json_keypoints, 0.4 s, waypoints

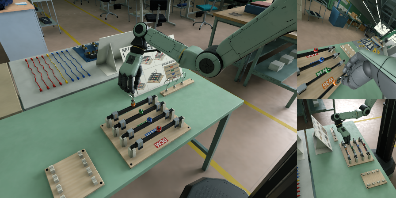R 632 72 191, -1 0 -100, -9 100 0, 14, tips 20 39 149, 27 73 150, 5 72 150, -16 73 145. Base. Camera 177 621 709, 43 -64 -63, -82 -57 2
{"arm": {"points": [633.2, 72.6, 311.5, 633.8, 55.2, 191.5, 630.6, 89.5, 191.4], "thumb": [19.5, 39.0, 148.9], "index": [27.5, 72.6, 150.0], "middle": [4.8, 72.4, 150.2], "ring": [-16.0, 73.5, 145.3]}, "base": [0.0, 0.0, 0.000]}

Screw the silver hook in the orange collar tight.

{"arm": {"points": [632.9, 75.0, 310.2, 624.6, 60.6, 190.2, 640.1, 90.9, 190.3], "thumb": [19.5, 40.1, 148.5], "middle": [5.8, 72.7, 149.3], "ring": [-16.0, 73.9, 145.2]}, "base": [-0.7, 0.0, 0.001]}
